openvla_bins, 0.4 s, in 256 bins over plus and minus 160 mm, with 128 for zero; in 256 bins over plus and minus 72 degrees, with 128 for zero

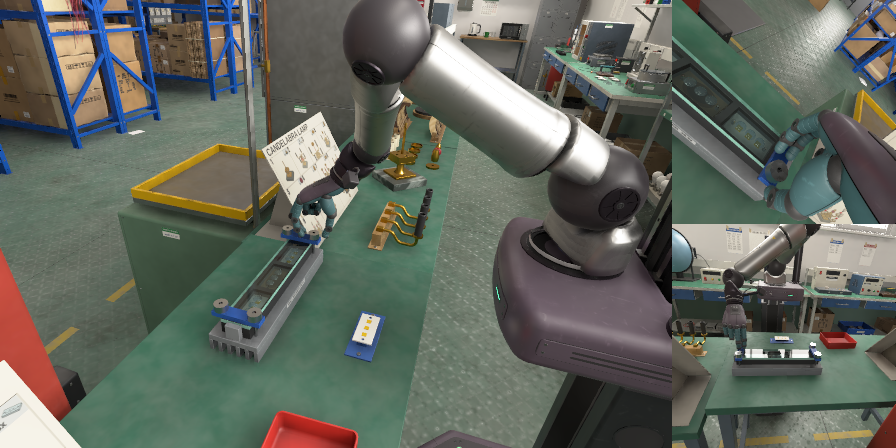R -51 16 904, -4 87 48, -99 -11 12, 38, tips 15 21 125, 24 73 125, 6 74 125, -10 40 66, -21 39 60. Base. Camera 1376, 4 -87 -49

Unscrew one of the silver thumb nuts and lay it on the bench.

128 129 127 126 164 149 101 128 128 128 128 128 128 128 128 128 128 128 128 128 128 128 128 128 128
